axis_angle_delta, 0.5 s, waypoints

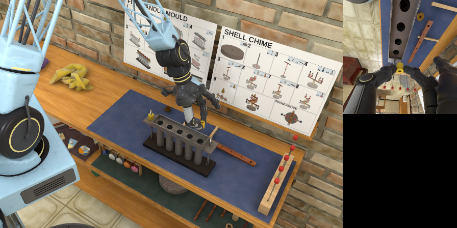R 646 -85 236, 21 -36 -91, 86 52 -1, 14, tips 0 -20 176, 30 95 177, 0 18 178, -30 94 176. Camera 79 -702 1078, 42 58 -70, 82 -57 1

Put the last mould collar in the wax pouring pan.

position: 0.5 -5.4 -0.3; rotation: -0.04 0.02 -1.00 8.7; gripper: 0.0; thumb: 0.0 0.7 -0.3; index: 0.0 0.0 0.0; middle: 0.0 -1.2 -0.4; ring: 0.0 0.1 0.0
